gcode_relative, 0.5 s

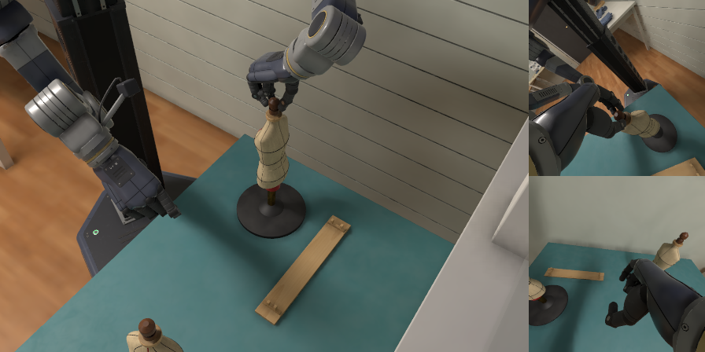R 492 -57 272, -4 42 -91, 100 9 0, 30, tips 16 16 107, 16 78 108, 6 44 74, -10 40 66, -22 40 59. L 433 194 342, -2 0 -100, 93 36 -2, 15, tips 16 -32 125, 24 -62 125, 6 -62 125, -10 -43 56, -22 -42 51. Base. Camera 1048 -194 989, -55 33 -77, 51 86 1

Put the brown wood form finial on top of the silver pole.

T1 G91 G1 X0.3 Y-0.5 Z-0.1 A0.0 B0.0 C0.0 S30.1
T2 G91 G1 X0.1 Y-0.6 Z-0.7 A0.3 B0.0 C16.1 S26.4
T2 M100 (thumb) 0.4 7.0 0.3
T2 M100 (index) 0.3 -5.3 0.3
T2 M100 (middle) 0.0 -5.8 0.3
T2 M100 (ring) -0.3 0.6 3.9
T2 M100 (little) -0.5 1.6 3.7
